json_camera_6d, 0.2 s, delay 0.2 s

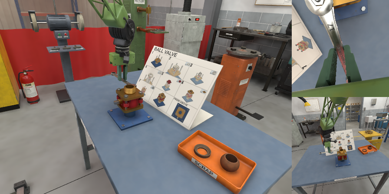R -118 -82 846, -6 88 46, -83 21 -52, 18. Base. Camera 466, 5 -88 -48
{"arm": {"position": [-0.118, -0.082, 0.846], "rotation": [0.555, 0.417, -0.720, -0.830, 0.213, -0.516], "gripper": 0.018}, "base": [0.000, 0.000, 0.000]}

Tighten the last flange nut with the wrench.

{"arm": {"position": [-0.087, -0.089, 0.860], "rotation": [0.251, 0.473, -0.844, -0.967, 0.082, -0.242], "gripper": 0.000}, "base": [0.000, 0.000, 0.000]}
